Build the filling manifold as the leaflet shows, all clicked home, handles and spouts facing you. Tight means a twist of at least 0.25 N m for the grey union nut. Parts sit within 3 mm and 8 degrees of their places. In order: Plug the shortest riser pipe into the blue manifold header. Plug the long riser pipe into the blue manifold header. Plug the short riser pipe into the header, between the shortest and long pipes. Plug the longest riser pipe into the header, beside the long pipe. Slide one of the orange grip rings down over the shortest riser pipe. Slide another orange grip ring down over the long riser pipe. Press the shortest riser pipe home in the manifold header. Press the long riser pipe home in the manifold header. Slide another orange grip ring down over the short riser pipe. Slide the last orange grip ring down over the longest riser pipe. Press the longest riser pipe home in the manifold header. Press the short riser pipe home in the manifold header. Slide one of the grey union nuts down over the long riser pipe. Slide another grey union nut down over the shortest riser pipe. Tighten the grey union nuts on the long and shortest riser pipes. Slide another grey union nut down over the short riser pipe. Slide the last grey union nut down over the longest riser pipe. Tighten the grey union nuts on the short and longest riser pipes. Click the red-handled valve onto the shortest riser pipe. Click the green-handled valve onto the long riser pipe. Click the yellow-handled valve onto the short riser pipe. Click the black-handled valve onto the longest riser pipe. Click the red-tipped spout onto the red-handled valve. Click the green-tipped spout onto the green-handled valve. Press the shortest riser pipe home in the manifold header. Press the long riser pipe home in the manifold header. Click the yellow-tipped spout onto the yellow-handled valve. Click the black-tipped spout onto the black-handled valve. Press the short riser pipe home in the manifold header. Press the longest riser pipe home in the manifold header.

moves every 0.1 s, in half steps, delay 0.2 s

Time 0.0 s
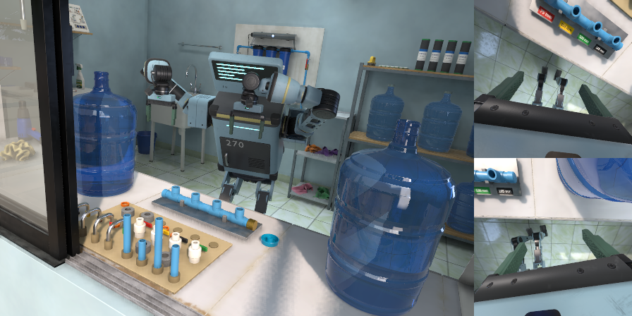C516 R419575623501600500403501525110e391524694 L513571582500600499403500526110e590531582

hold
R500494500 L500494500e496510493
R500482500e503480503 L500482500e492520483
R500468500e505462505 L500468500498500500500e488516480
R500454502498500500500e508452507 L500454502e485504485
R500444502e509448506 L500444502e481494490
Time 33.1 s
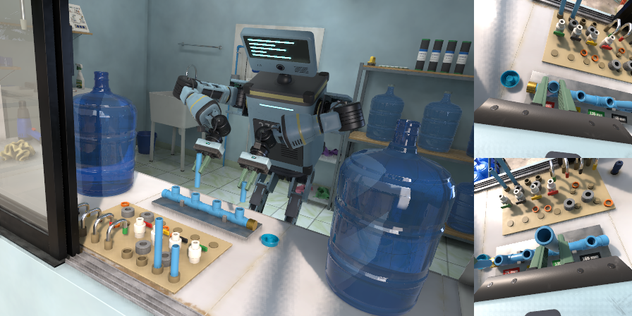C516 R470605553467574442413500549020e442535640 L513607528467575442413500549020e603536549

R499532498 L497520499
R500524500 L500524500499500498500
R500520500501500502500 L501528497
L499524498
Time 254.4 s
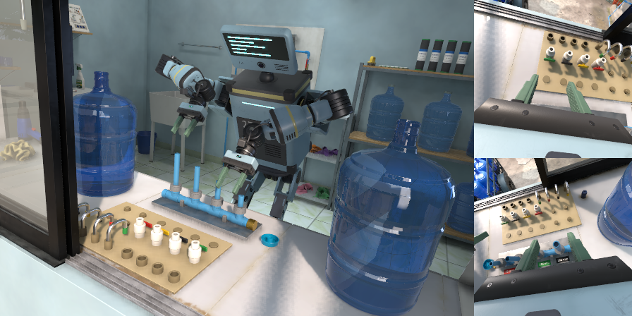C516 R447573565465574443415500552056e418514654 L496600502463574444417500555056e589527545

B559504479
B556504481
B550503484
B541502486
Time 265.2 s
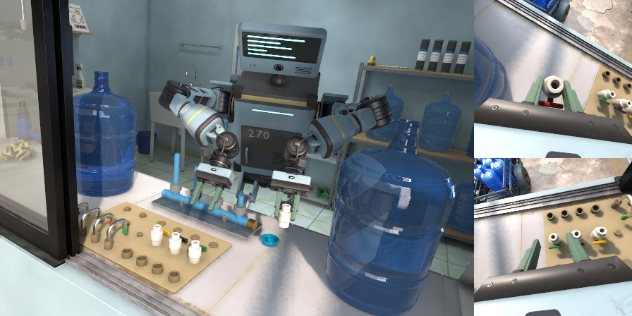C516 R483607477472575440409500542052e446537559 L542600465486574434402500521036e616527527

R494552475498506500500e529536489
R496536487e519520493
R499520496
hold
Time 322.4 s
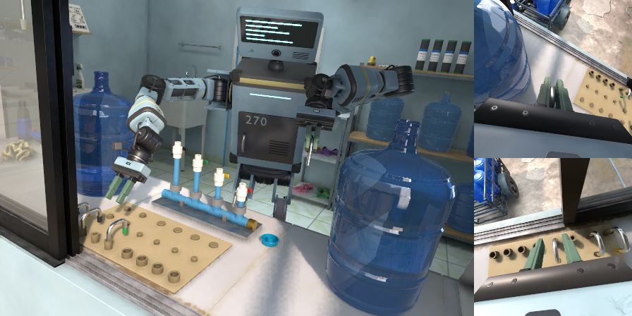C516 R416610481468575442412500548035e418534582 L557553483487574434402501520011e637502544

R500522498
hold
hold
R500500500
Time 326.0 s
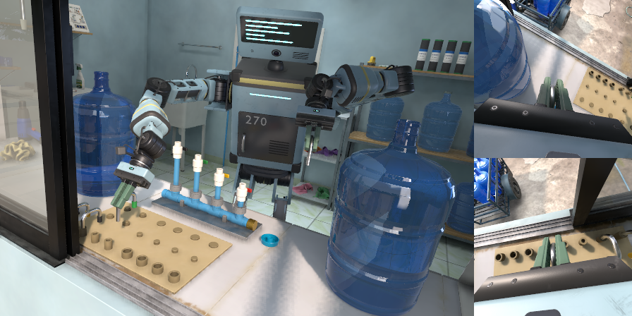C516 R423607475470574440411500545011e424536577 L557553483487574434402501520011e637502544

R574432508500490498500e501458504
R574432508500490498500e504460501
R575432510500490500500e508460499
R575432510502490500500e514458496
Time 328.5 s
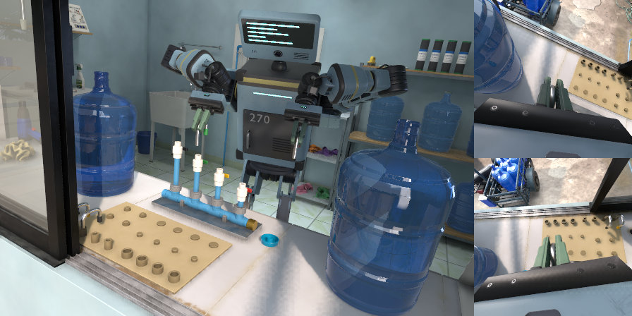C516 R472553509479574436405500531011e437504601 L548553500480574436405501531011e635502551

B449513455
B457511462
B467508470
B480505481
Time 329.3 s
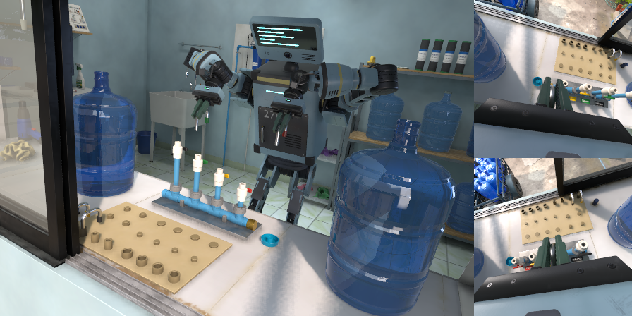C516 R466552554467574441413500549011e450504655 L538553531467574441413501549011e633502564

hold
hold
hold
hold
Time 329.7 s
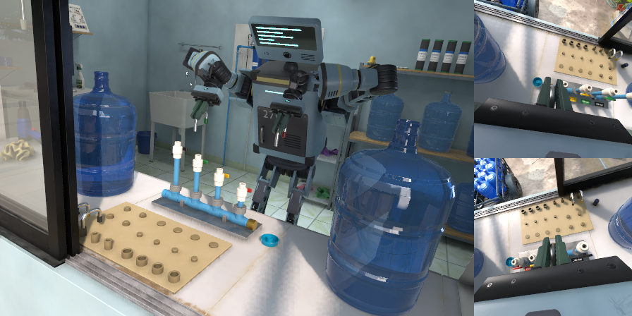C516 R465553553467574442413500549011e450504655 L538553530468574441413501549011e633502564

R500512500 L489512496
R503524501502500499500 L478528496
R503542501 L460552491502500499500
R502554499504500498500 L444568486
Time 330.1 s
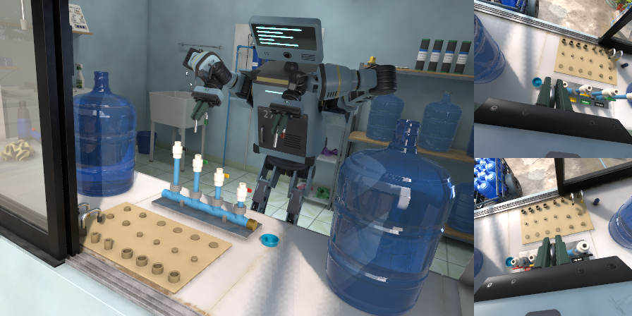C516 R465554553467574442413500549011e450504655 L536555529468574442413501549011e632503564

R500556500 L436580483502500499500e427534488
R500548500502500499500 L436580485501500497500e424538491
R501532502 L447572489e435538495
R503518501 L460562491e452536498
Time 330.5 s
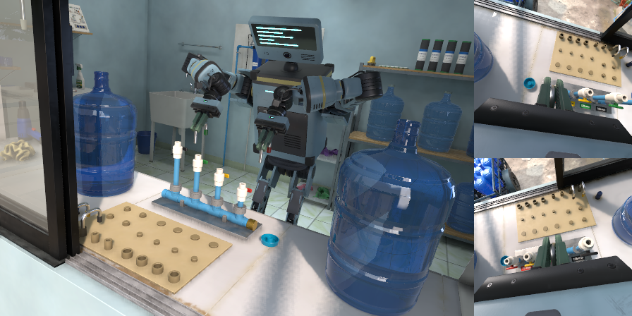C516 R466566553468576443413500549011e449509653 L524571526469576443413501549011e619509561

L478542496e472524498
L491524500
L498512501502500499500
hold
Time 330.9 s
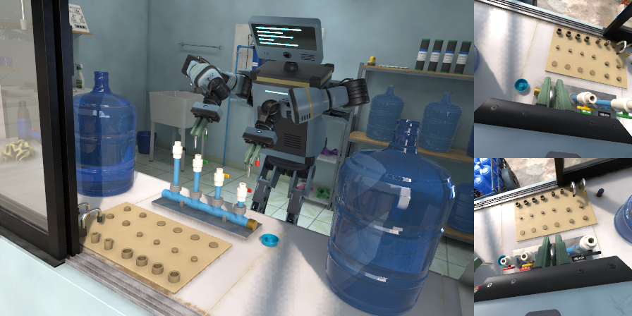C516 R466569553468576444413500549011e449511652 L516583525469576443413501549011e608516560

hold
hold
hold
R507504496 L493504504
R514508493502500499500 L486508507
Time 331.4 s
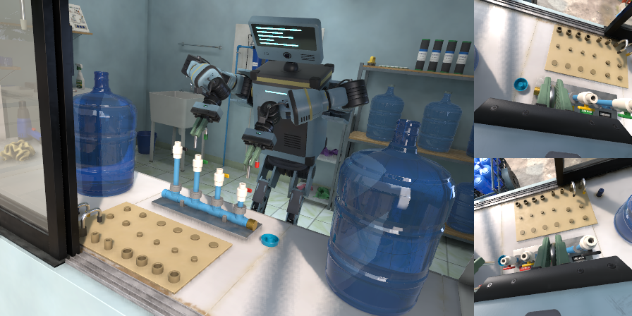C516 R466569553468576443413500549011e449511652 L516583525469576443413501549011e607517560

R516510492 L484510508
R514508493e512498487 L486508507
R509510495e509498491 L491512505
R504512498 L496514502
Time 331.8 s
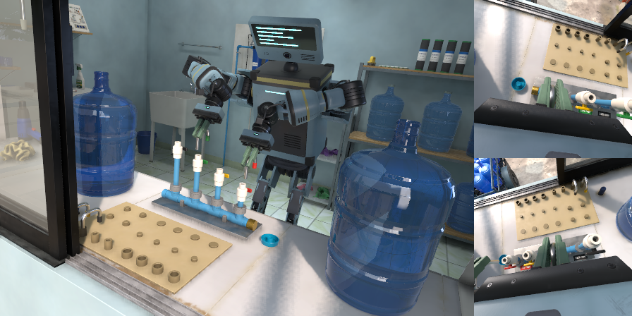C516 R468571552468577444413500549011e450512650 L513585526469576443413501549011e604518560

R500516500 L500514500
R500514500 L500514500
R500512500 L500512500
R500514500 L500512500
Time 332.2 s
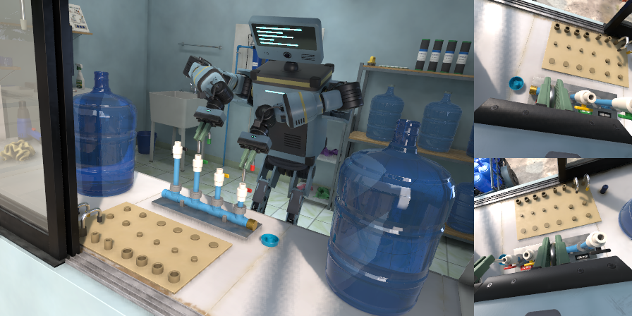C516 R470573552468577444413500549011e451513649 L512588527469576443413501549011e603520561

R500514500 L500514500
R500514500 L500514500
L500508500
L500502500
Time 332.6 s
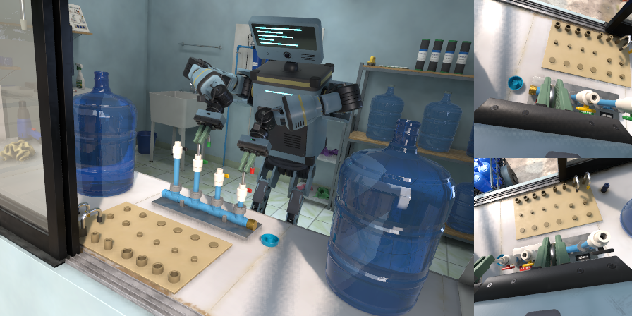C516 R470576552468576444413500549011e451514648 L512591527469576443413501549011e602522560

hold
hold
hold
R500508500500502500500 L500508500
R500514500498502501500 L501514502
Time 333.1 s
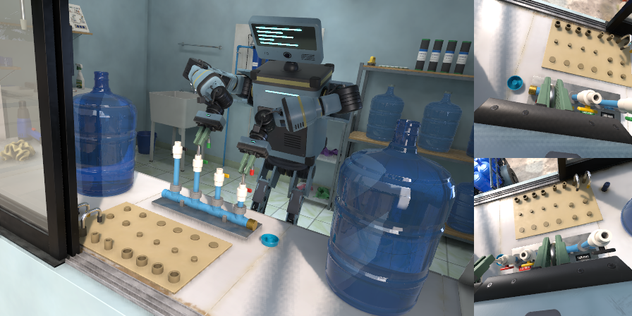C516 R470577552468577444413500549011e451515648 L512592527469576443413501549011e602522560

R500516500 L501516502
R498514501502500499500 L500514500502500499500
R498518501 L502518499
R498522501504500498500 L502522499504500498500
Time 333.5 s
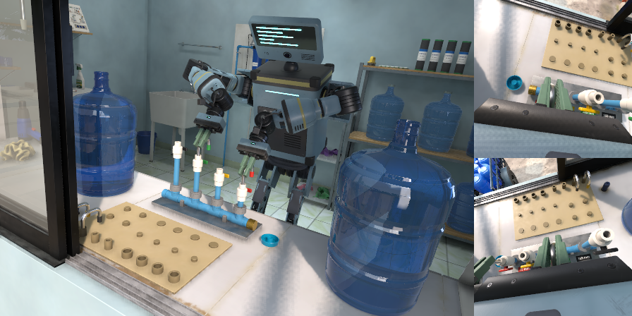C516 R470579552467576443413500550011e451516648 L512593527469576443413501549011e602524560

R498524501 L502524499
R498524501505500497500 L502524499
R497526499
hold
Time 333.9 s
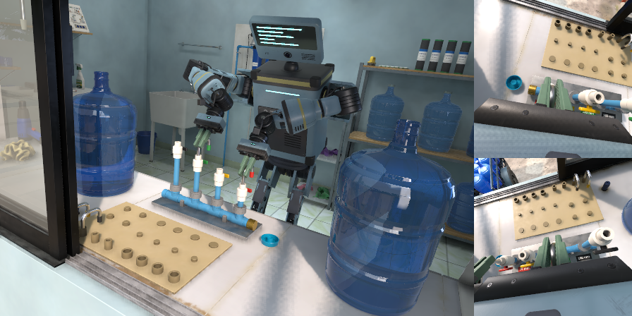C516 R470579552468576443413500550011e451517648 L512594527468576443413501549011e602524560

hold
R497522499 L501522497
R497518499 L501518497
R497516499504500498500 L501516497e498496501
R498514501502500499500 L502514499
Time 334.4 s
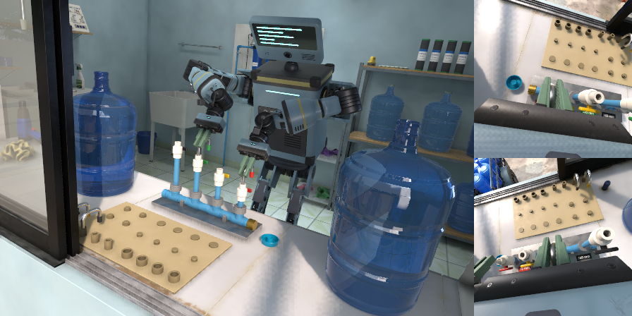C516 R470579552468576444413500550011e451517647 L512594527469576443413501549011e602524560

R498512501 L502512499
R499510498e504494498 L502510499502500499500
R499508498 L500508500
R500506500 L500506500
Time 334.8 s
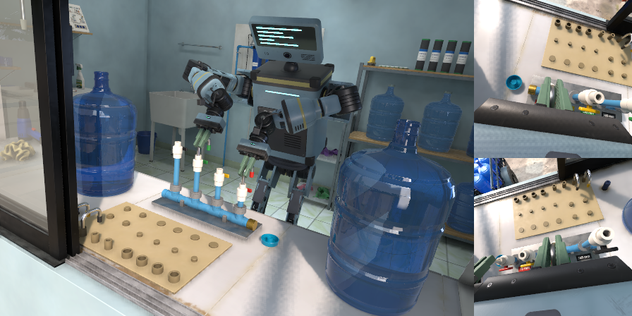C516 R470579552468576444413501550011e451517648 L512594527469576443413501549011e602523560

R498506501500500500500
R498504501500500500525 L500506500500500500525
hold
R499504498
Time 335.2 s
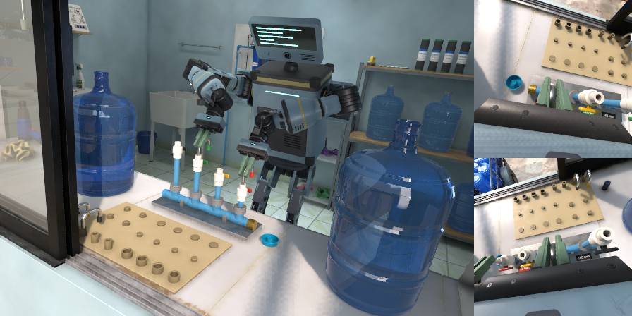C516 R470579552468576444413500550011e451516648 L512594527469576443413501549011e602523560

hold
R501500502 L501500502
R503494505 L504494507
R506488512 L508488512
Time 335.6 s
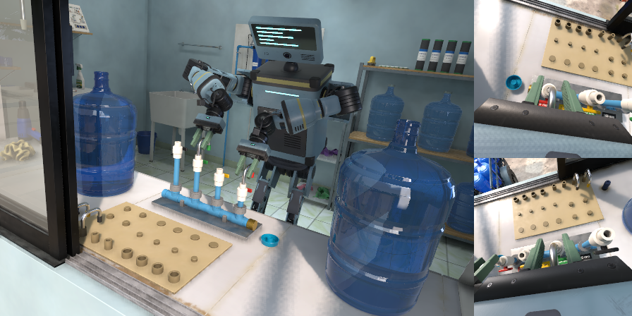C516 R470580552468576444413500550036e451516648 L512594527469576443413501549036e602524560

R515482526 L514482524
R524480539500500500508 L523480540500500500508
R531496552498500501500 L531492556e521484498
R531522556497500504500e489496514 L538512562496500502500e520494499
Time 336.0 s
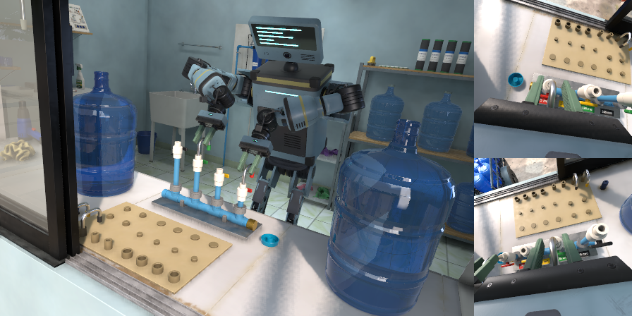C516 R472576556468576444413500550036e450514650 L515591531468576443413501549036e604522560

R523554540494500505500e494518501 L529528548489500505500
R513576521489500505500e495542491 L518536527480498510500
R504598507488500506500e498564483 L507548510475498513500
R499598498484500508500e503570480 L496542497472500516500
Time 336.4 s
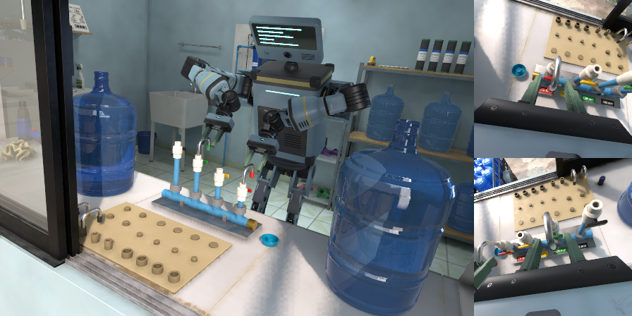C516 R478583566466573441413500550044e448514652 L521593543466571439413501549044e609520559

R498604496484500508500e507580478 L497546495471500517500
R497602495484500508500e512582480 L500544496469500518500
R494592488487500509500e516576483 L498544496469500518500
R491578482490498507500e518564486 L497542495467500519500e487578509
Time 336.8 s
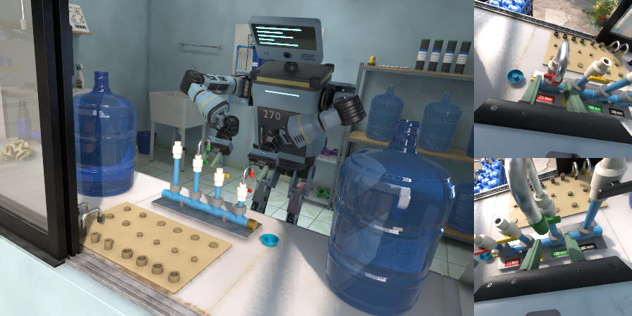C516 R478605566462564433413500550044e449529648 L521603542459552425413500549044e606532559

R489554483495500503500e513542491 L498544496468500516500e496590513
R489526483496500502500e508520494 L497542495470500515500e498590519
R495510489 L495542489473500514500e497580521
L492542484480502510500e492564520
